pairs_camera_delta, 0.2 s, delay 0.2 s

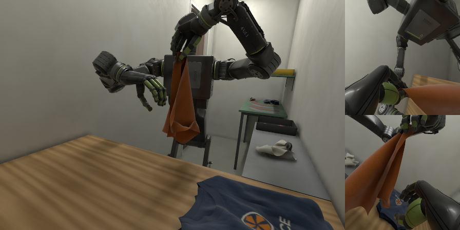R -55 -35 598, 40 92 8, 86 -34 -38, 36, tips 15 21 124, 21 72 125, 4 72 125, -13 73 121, -28 75 109. L 29 -211 656, -51 83 22, 36 44 -83, 0, tips 13 -41 124, 22 -48 125, 5 -50 127, -12 -47 121, -28 -49 110. Base. Camera 405, 4 -97 -23

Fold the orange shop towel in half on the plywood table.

R: position x=+20 y=+12 z=-4 rotation rx=+1.1 ry=+0.8 rz=+4.0 grip=-1 thumb thumb_x=+0 thumb_y=+0 thumb_z=+0 index index_x=+0 index_y=+0 index_z=+0 middle middle_x=+0 middle_y=+0 middle_z=+0 ring ring_x=+0 ring_y=+0 ring_z=+0 little little_x=+0 little_y=+0 little_z=+0 | L: position x=+0 y=+0 z=+0 thumb thumb_x=+7 thumb_y=-36 thumb_z=-19 index index_x=-3 index_y=+19 index_z=-10 middle middle_x=-1 middle_y=+13 middle_z=-7
